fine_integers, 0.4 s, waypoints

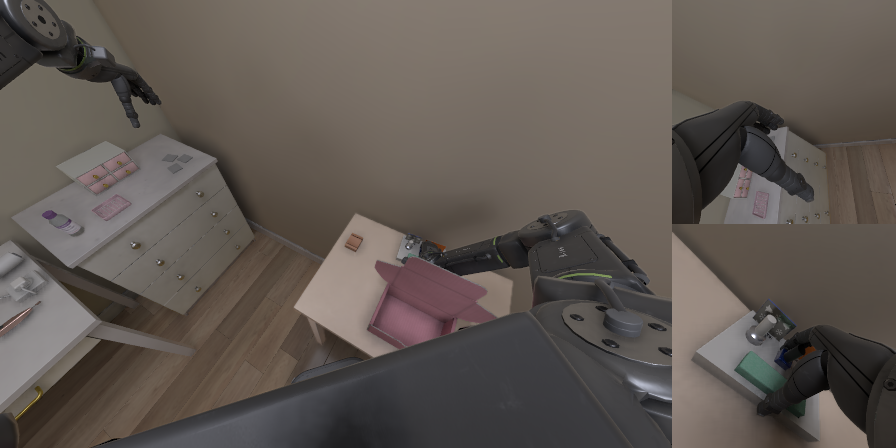R 423 -432 805, 12 -10 -99, 78 -61 16, 68, tips 13 -3 105, 20 78 106, 5 78 105, -8 34 48, -18 35 43. L 722 264 1299, 0 0 -100, -98 22 0, 81, tips 13 10 103, 18 -89 104, 3 -90 105, -11 -90 102, -24 -88 86. Base. Head -15 54. Camera 125 -19 1559, 57 -15 -81, -26 -97 0
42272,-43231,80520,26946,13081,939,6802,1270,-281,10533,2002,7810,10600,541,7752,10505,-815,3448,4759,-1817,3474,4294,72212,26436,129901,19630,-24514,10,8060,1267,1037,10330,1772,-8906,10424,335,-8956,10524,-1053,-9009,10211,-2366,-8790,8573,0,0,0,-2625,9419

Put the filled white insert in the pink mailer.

42472,-43359,82167,26978,13093,930,5317,1241,2159,10635,2003,7091,10702,514,6126,10316,-818,3507,4699,-1791,3476,4284,72246,26401,129884,19630,-24512,3,8060,1268,1037,10330,1772,-8906,10424,335,-8956,10524,-1053,-9009,10211,-2366,-8790,8573,11,6,2,-2620,9416
